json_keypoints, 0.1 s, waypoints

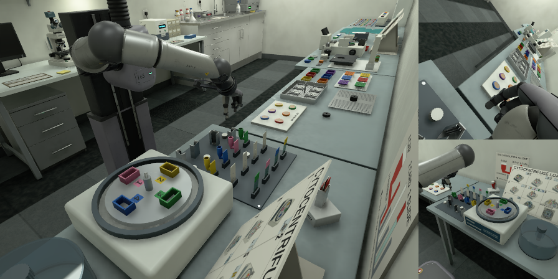R 445 93 119, 0 -1 -100, -5 100 -1, 34, tips 13 7 104, 13 71 105, 5 37 63, -8 34 56. Base. Camera 854 -571 489, -52 67 -52, 81 59 -5
{"arm": {"points": [444.9, 93.7, 238.9, 446.2, 65.8, 119.1, 443.3, 119.8, 118.7], "thumb": [12.7, 7.3, 104.2], "index": [13.1, 71.1, 104.8], "middle": [5.2, 36.7, 62.7], "ring": [-8.4, 33.8, 55.9]}, "base": [0.0, 0.0, 0.000]}

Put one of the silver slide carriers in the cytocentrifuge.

{"arm": {"points": [445.0, 93.9, 230.9, 446.2, 66.4, 111.0, 443.8, 120.3, 110.8], "thumb": [12.7, 7.4, 104.1], "index": [13.2, 71.3, 104.8], "middle": [5.2, 36.7, 62.5], "ring": [-8.6, 33.8, 55.4]}, "base": [0.0, -0.1, 0.000]}
